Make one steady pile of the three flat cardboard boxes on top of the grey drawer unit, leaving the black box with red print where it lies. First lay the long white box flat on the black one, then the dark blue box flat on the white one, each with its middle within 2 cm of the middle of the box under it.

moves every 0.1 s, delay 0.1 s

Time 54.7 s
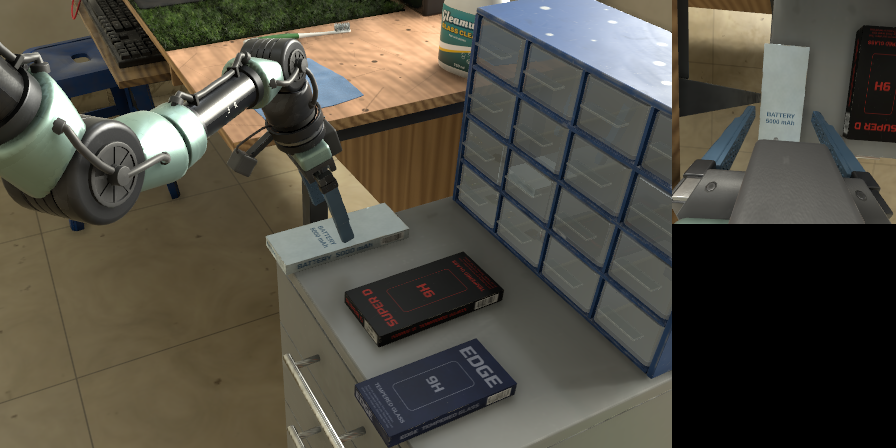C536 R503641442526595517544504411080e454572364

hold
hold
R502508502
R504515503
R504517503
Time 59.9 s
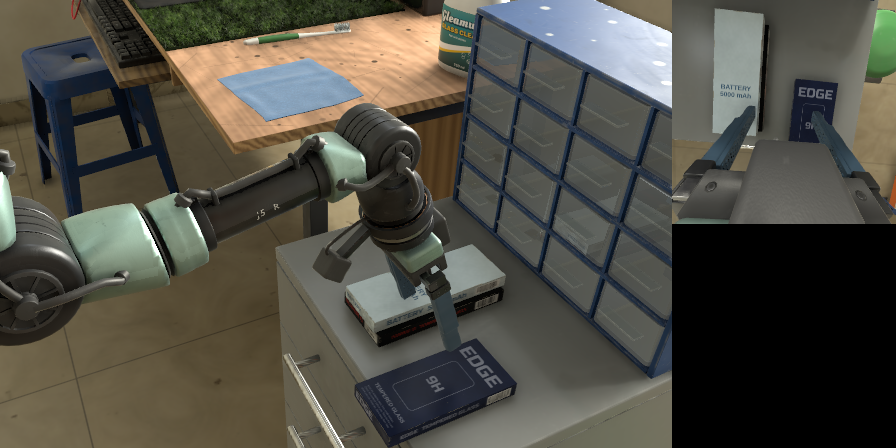C536 R530637387528595515546500411080e447580341

R497506471500501500500
R499504484
hold
hold
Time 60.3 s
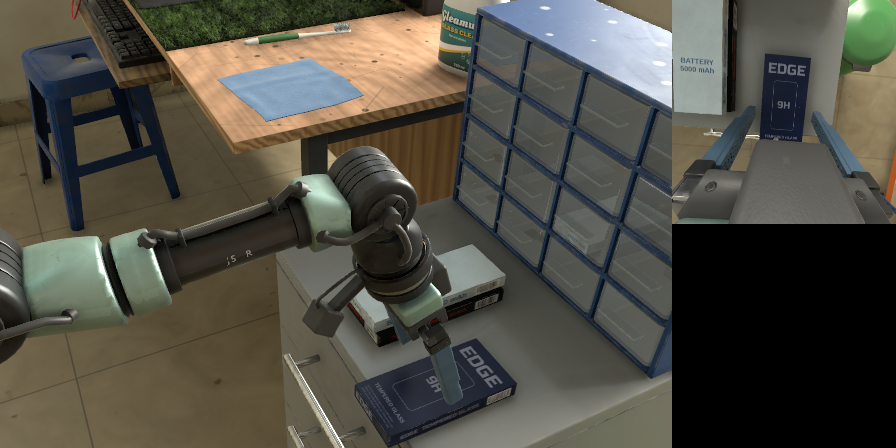C536 R529639374528595514545500410080e441581336

hold
hold
R502509502
R504518504
R505521504
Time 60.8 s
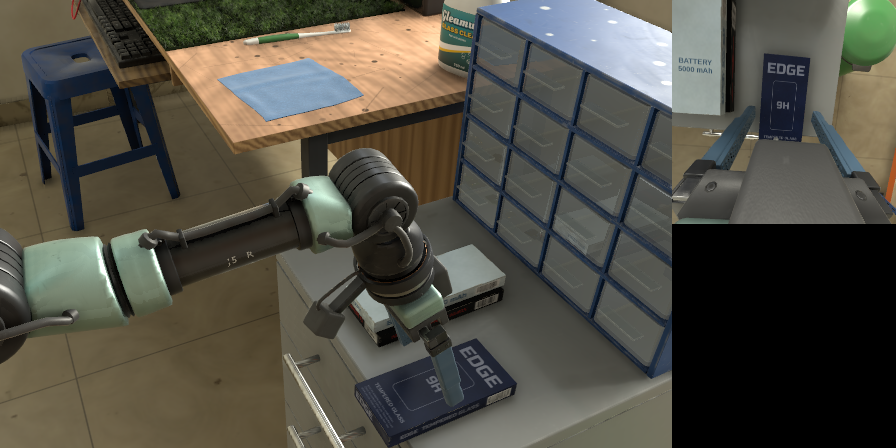C536 R529641374528595514544500410080e442581337

R506520503
R505515502
R503510501
R501506501
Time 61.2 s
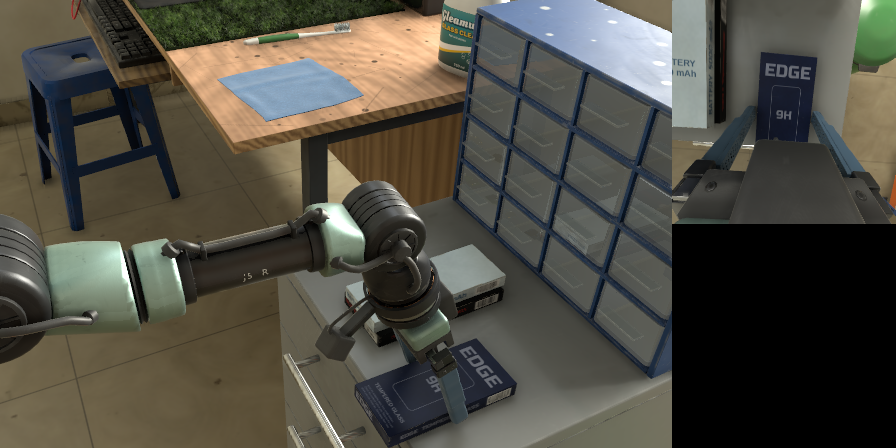C536 R531649376528595514544500410080e445580338

R501503501
hold
hold
R500500500500500500460
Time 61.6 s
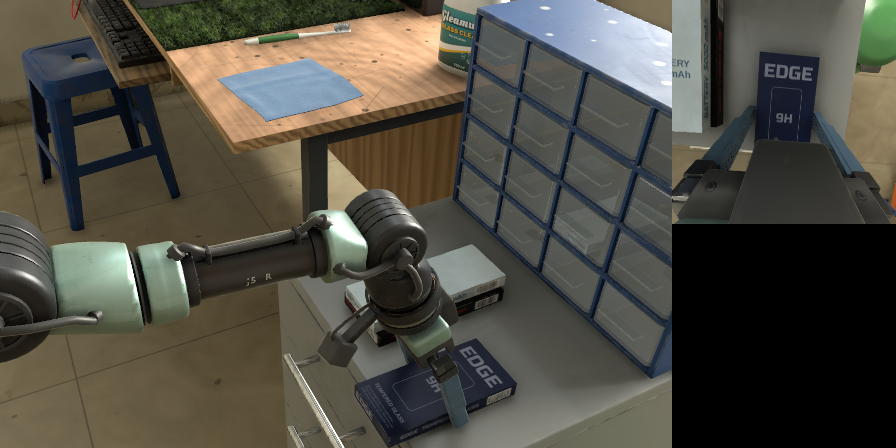C536 R532651376528595514544500410080e445580338

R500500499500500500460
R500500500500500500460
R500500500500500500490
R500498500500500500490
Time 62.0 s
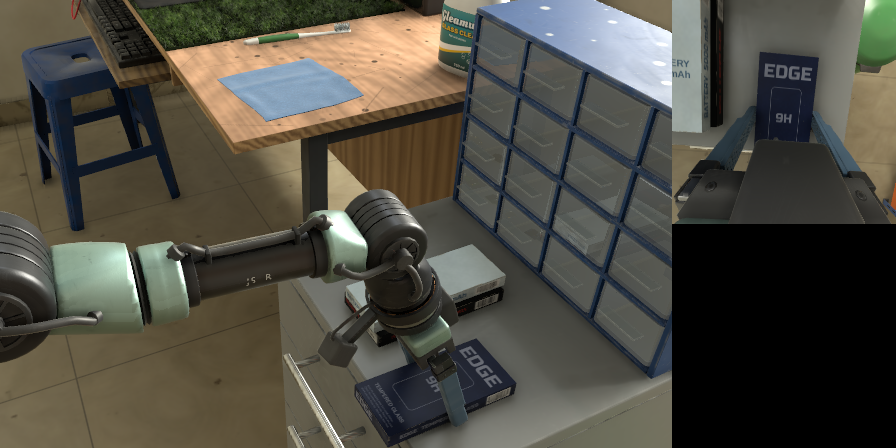C536 R532651376528595514544500410075e445580338

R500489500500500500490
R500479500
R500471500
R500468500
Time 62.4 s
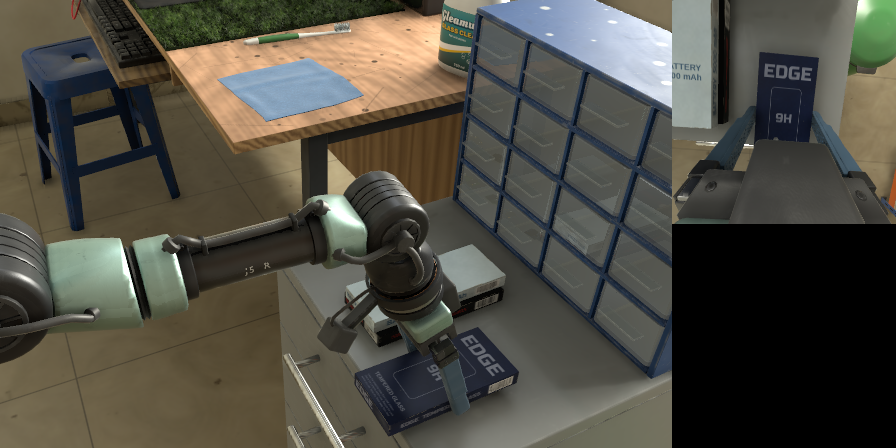C536 R532645376528595514544500410076e445580338

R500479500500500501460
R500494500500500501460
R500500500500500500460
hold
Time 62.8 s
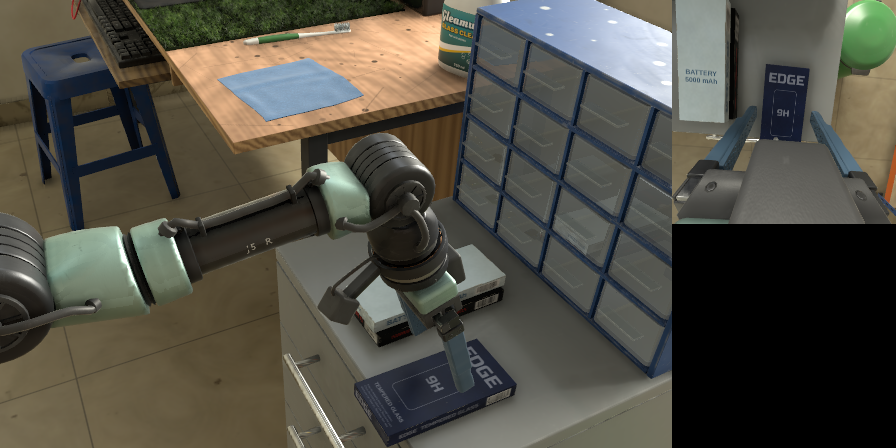C536 R532638376527595514544500410076e445580338

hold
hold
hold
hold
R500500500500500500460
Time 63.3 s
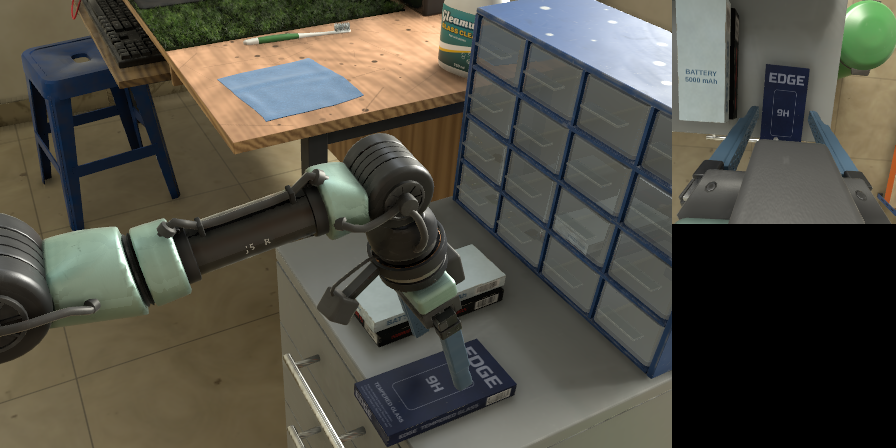C536 R532638376528595514544500410063e445580338

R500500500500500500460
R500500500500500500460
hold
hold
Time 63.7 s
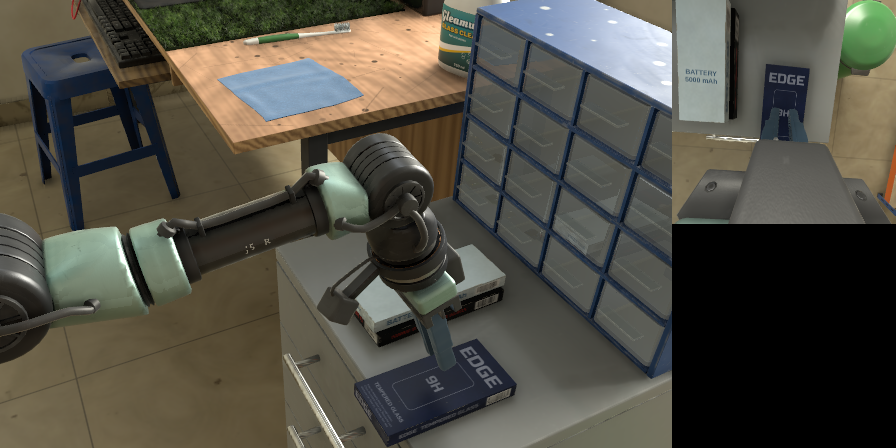C536 R532638376528595514544500410005e445580338

R494504496500501500540
R488508493500501500540
R491506495500501500540
R498501499500500500540
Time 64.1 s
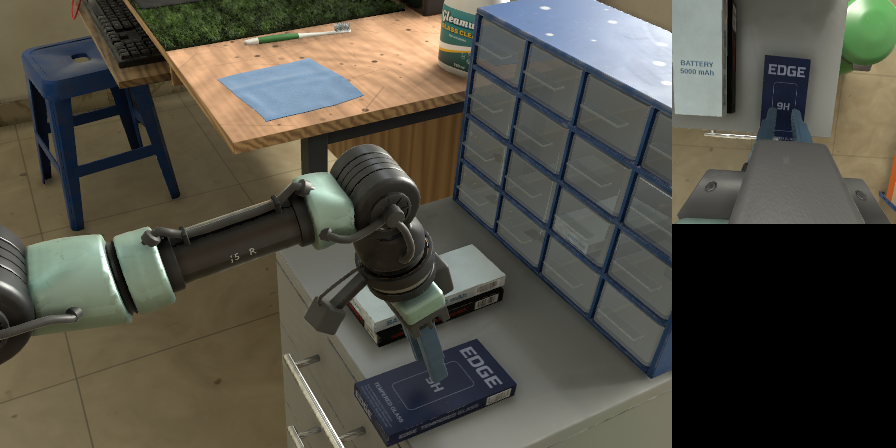C536 R528640374528595514543500410028e442581337

R500500500500500500540
R500500500500500500531
hold
hold
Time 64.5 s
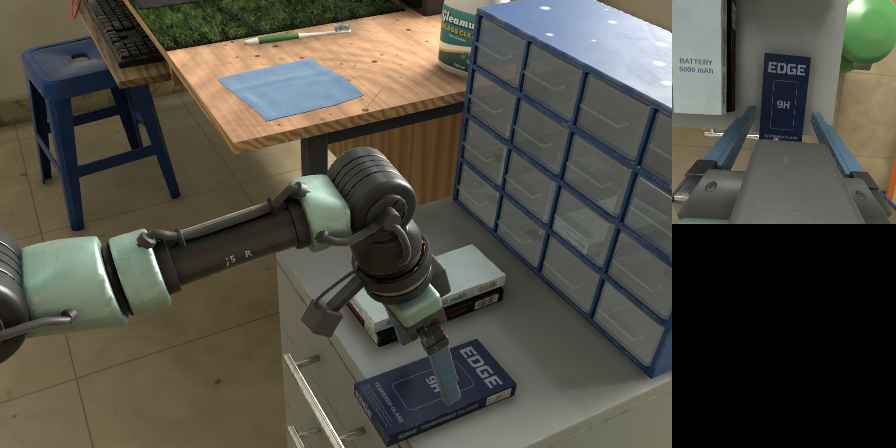C536 R528640374528595514543500410080e441581336

R503509502
R505518503
R506521503
R506519503
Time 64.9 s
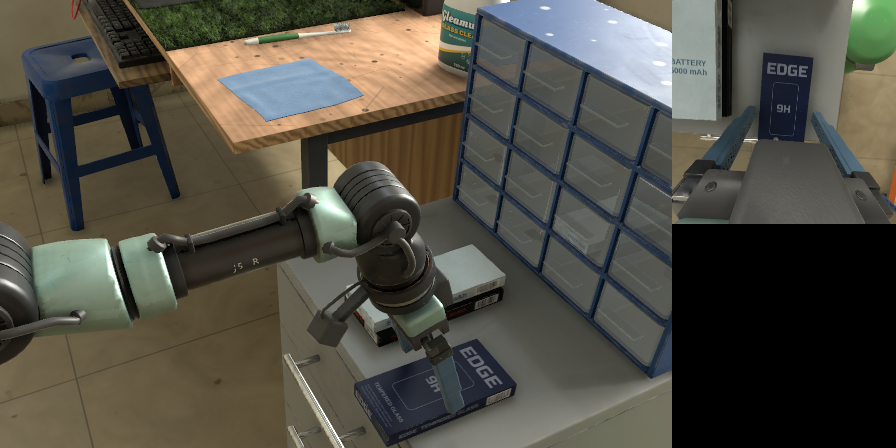C536 R530645375528595514543500410080e442581337

R504515502
R502510501
R502505501
R501502501
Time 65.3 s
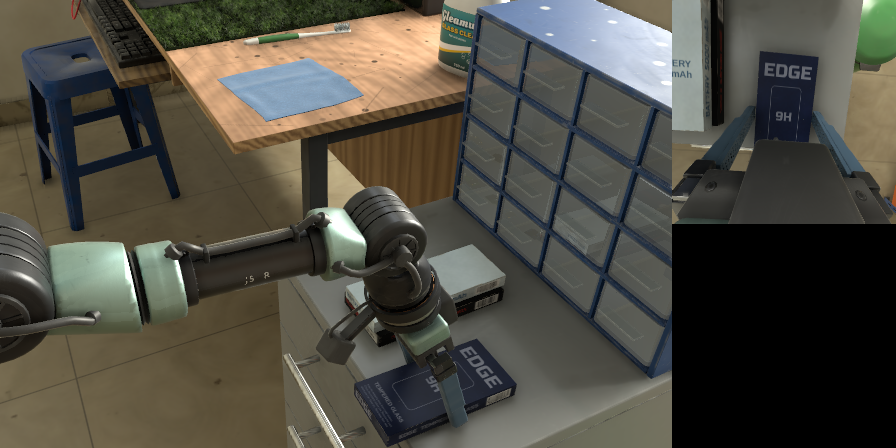C536 R532650376528595514543500410080e445580338

R500501500
hold
R500500500500500500460
R500500500500500500460
R500500500500500500460
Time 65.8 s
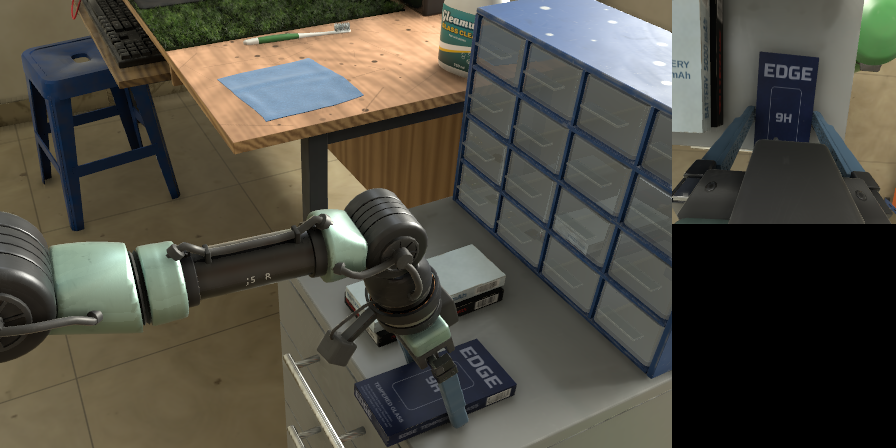C536 R532651376528595514543500410076e445580338

R500500500500500500490
R500499500500500500490
R500490500500500500490
R500479500
R500470500
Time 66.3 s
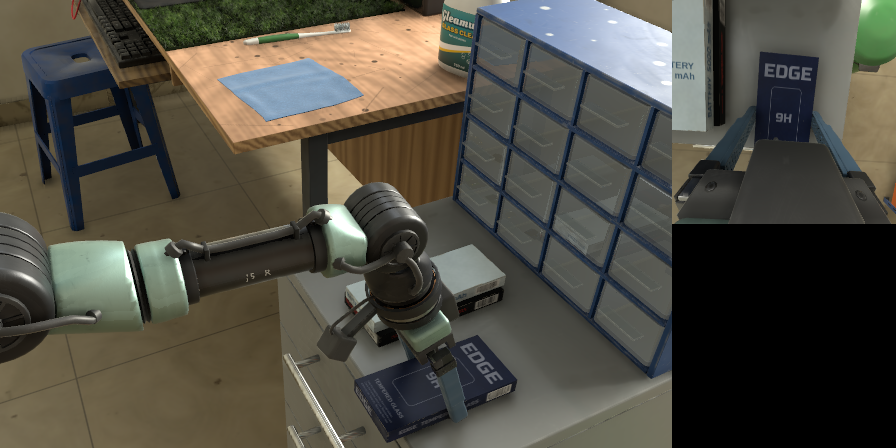C536 R532648376528595514543500410075e445580338

R500468500
R500479500
hold
R501499500
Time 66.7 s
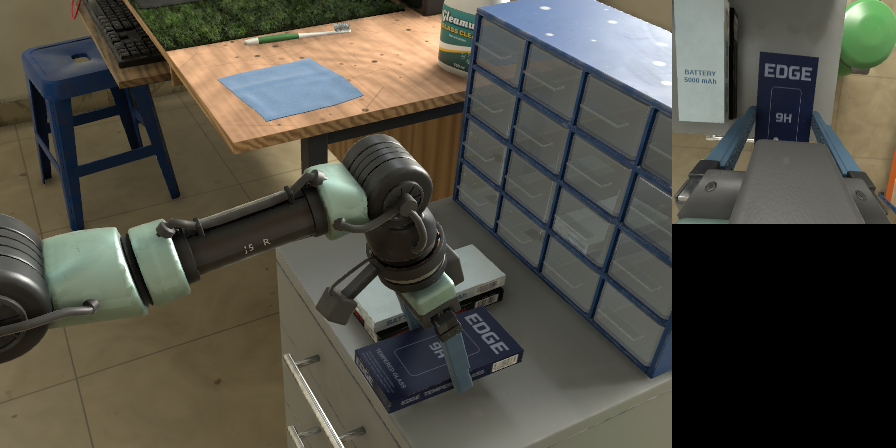C536 R532638376528595514543500410075e444580338

hold
hold
hold
R500499513
R501498527
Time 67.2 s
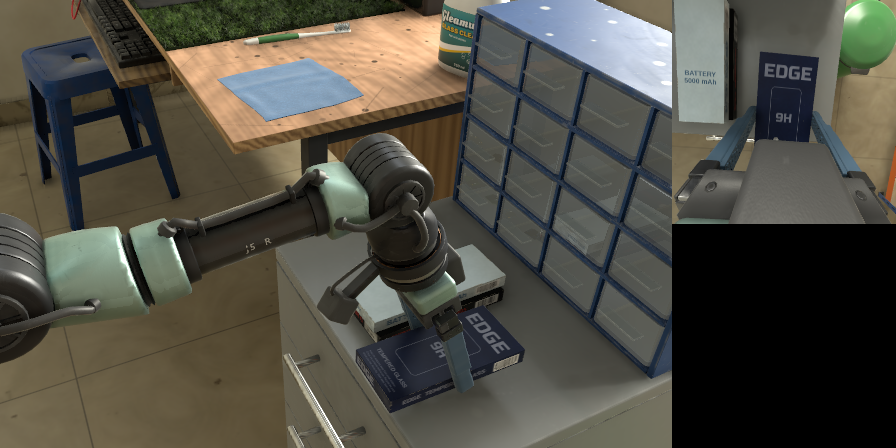C536 R532638376528595514543500410075e445580338

R501497538499499500500
R501498544500498500500
R501498546
R501498546
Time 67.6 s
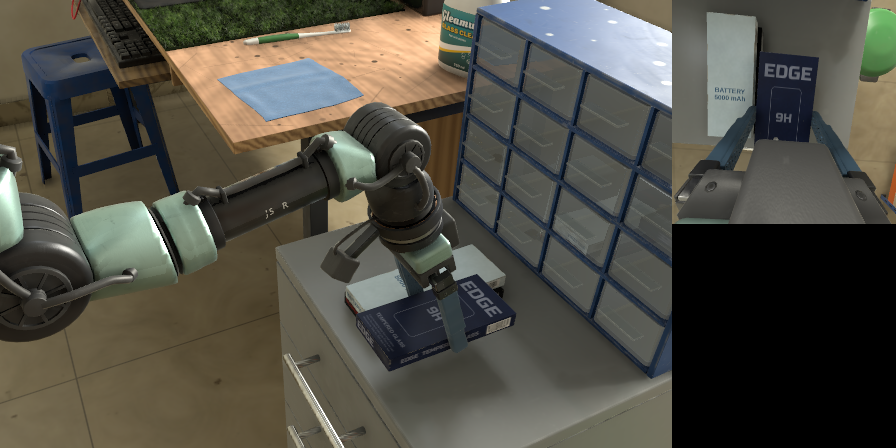C536 R532637391527595513545500410075e451579343

R501500544500499500500
R501503538
R500507526
R500510514
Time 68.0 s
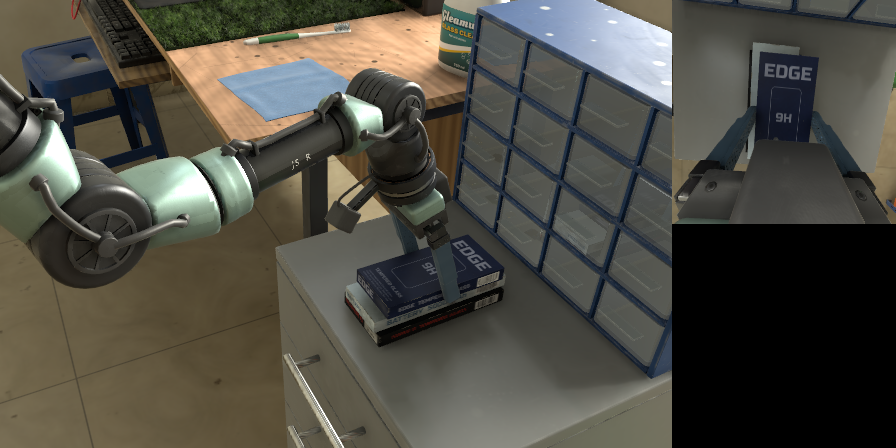C536 R533637410527595513545499411075e458574352

R500510505
R500507501
R500504500
R500502500500500500510
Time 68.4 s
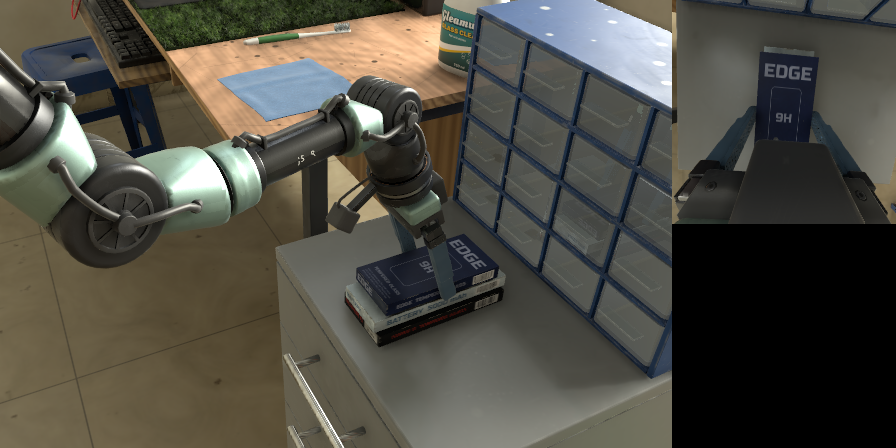C536 R533642414527595514545500411075e460573354

hold
R500501499
hold
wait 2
R500487500
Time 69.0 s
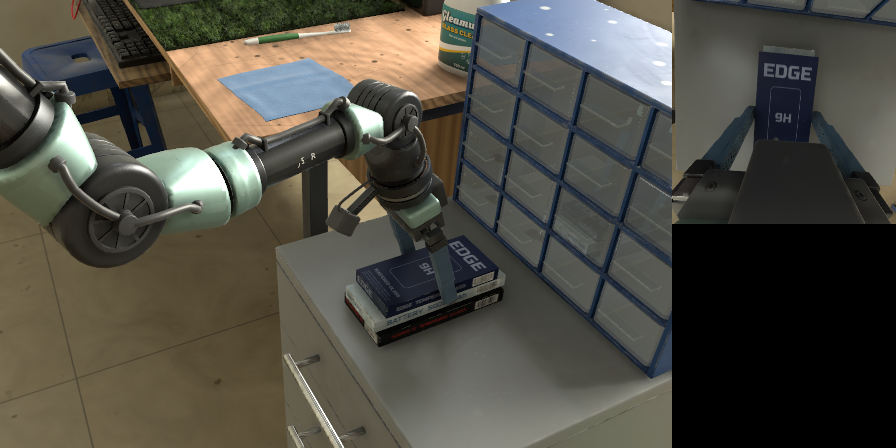C536 R533642414527595514545500411080e460573354

R499472500
R495460497
R489454494
R481457490500500500500
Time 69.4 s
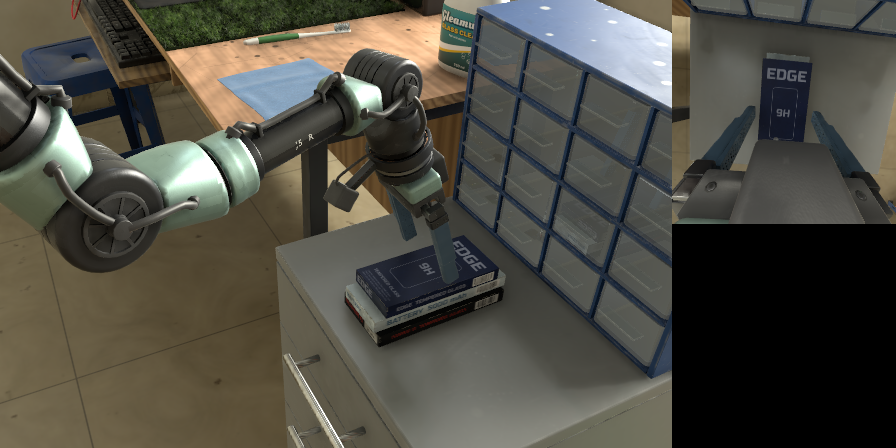C536 R532631413527595514546500411080e459574353

R476467488
R484482492
hold
hold
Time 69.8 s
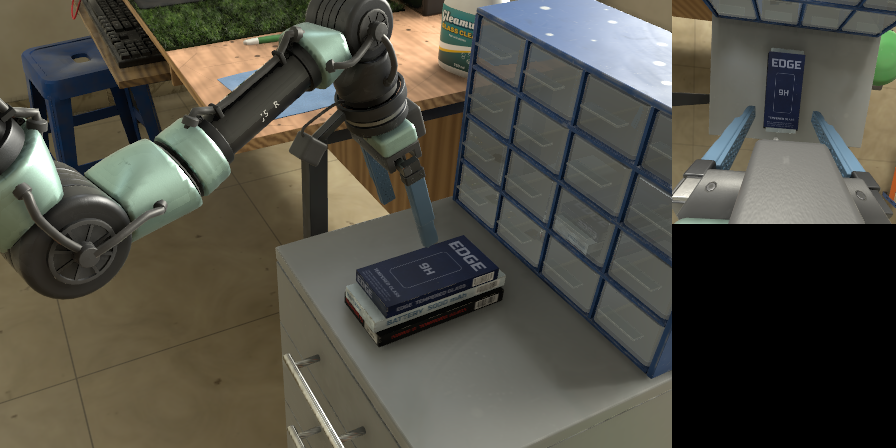C536 R524617409528595514546500411080e454577350

hold
hold
hold
hold
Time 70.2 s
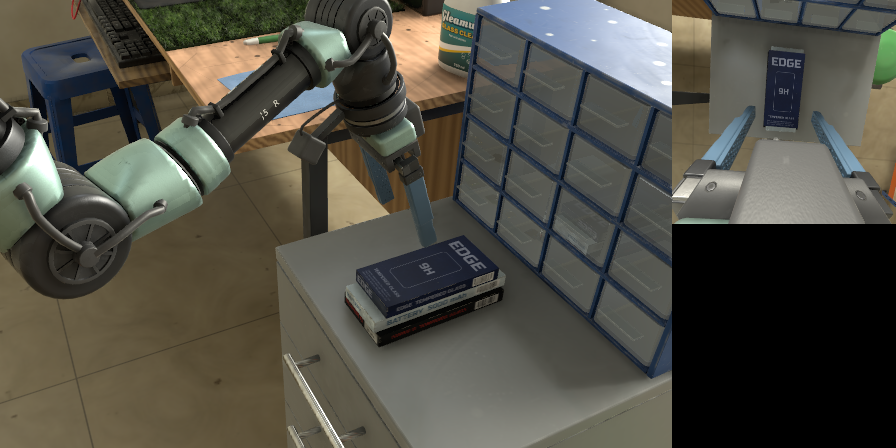C536 R524617409527595514546500411080e454576350

hold
hold
hold
hold
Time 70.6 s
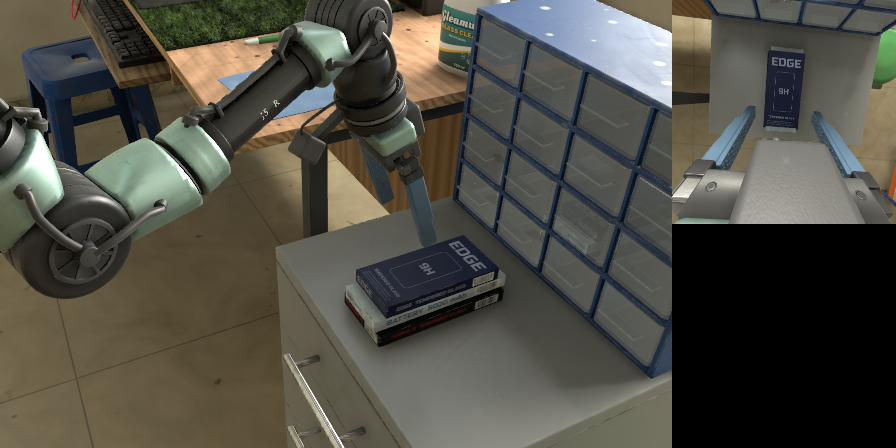C536 R524617409527595514546500411080e454576350

hold
hold
hold
hold
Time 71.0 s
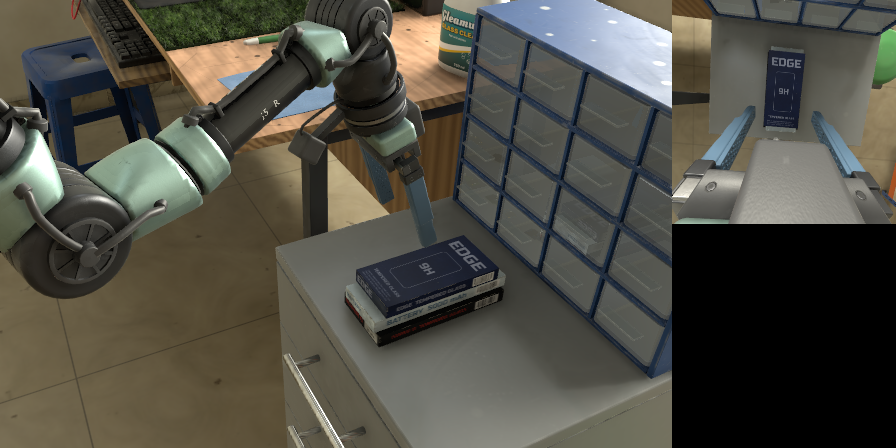C536 R524617409527595514546500411080e454576350

done
